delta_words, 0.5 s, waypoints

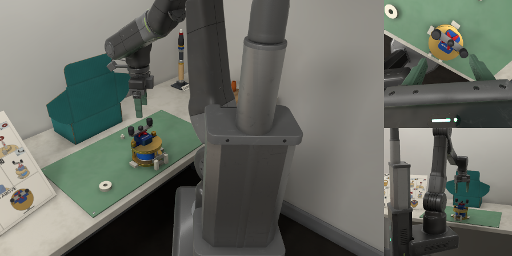R -163 497 927, 0 100 0, 4 0 100, 80. Base. Camera 703, 1 53 85, 100 -2 0

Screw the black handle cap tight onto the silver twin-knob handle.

R right 39 up 48 near 35 ccw 37 B500500500
